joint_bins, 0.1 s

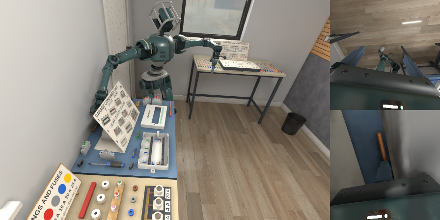R joints 80 81 -119 46 -77 53 7, 303 -779 25, -1 -27 -96, -64 -74 21, 0. L joints 92 78 -87 113 -88 95 -115, 388 377 197, 0 1 -100, 51 -86 -1, 110. Torso joints 453. Base. Camera 1320 -1066 847, -60 55 -58, 64 77 6

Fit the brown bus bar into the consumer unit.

129 128 128 128 127 129 128 0 128 128 128 128 128 128 128 255 128 128 128 128
